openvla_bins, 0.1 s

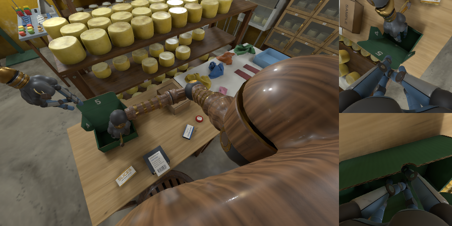R -339 130 852, -33 37 87, -83 -56 -7, 0, tips 0 27 161, 32 5 190, -1 35 190, -31 4 189. L -464 -39 602, 33 39 86, 22 85 -47, 0, tips 0 -27 161, 24 -5 188, -1 -35 190, -32 -4 190. Base. Camera 815, 0 -55 -84

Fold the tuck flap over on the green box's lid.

128 128 128 128 128 128 0 128 128 128 128 128 128 128 128 128 128 128 128 130 120 129 121 120 119 0 128 128 128 128 128 128 128 128 128 128 128 128 128 128 128
